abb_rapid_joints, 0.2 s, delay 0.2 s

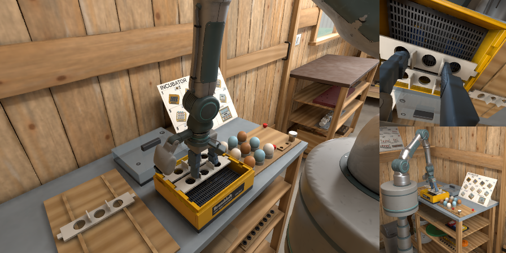R joints -35 46 127 -62 2 78, 395 247 944, 11 4 -99, -33 94 0, 70. Torso joints 375. Base. Camera -115 449 1420, 82 -30 -49, -37 -93 -5
MoveAbsJ [-35.2,45.6,126.5,-62.3,2.2,77.9], vmax, fine, tool0;
g_MoveTo 70.3;
Set_torso [375.3];
Set_base [0.0,0.0,0.0];

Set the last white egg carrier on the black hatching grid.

MoveAbsJ [-37.3,43.1,124.5,-18.1,6.7,35.8], vmax, fine, tool0;
Set_base [0.0,0.2,0.0];
